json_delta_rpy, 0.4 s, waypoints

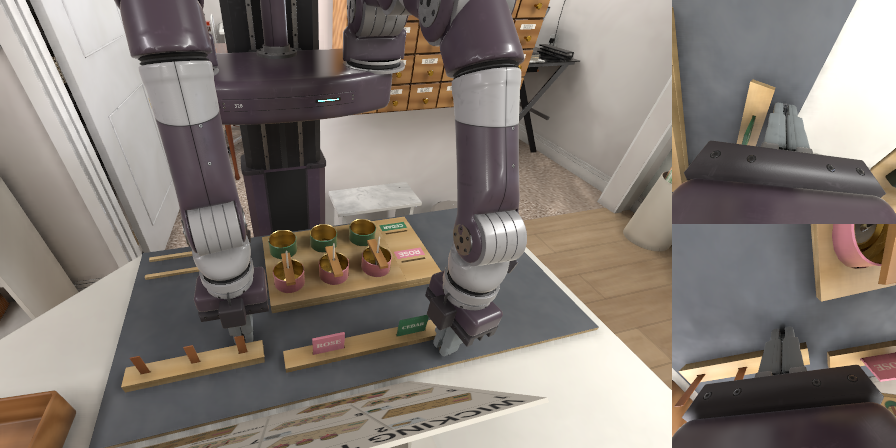R 442 -137 27, 0 0 -100, 3 100 0, 6. L 537 175 30, -1 0 -100, 99 17 -1, 6. Base. Camera 796 -77 513, -76 20 -62, 24 97 1

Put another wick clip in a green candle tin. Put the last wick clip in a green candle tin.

{"right": {"position": {"x": 0.2, "y": -0.1, "z": 13.0}, "grip": 0.05}, "left": {"position": {"x": 0.1, "y": 0.3, "z": -0.2}, "grip": 0.05}, "base": {"forward": 0.1, "left": 0.1, "turn_left": 0.0}}
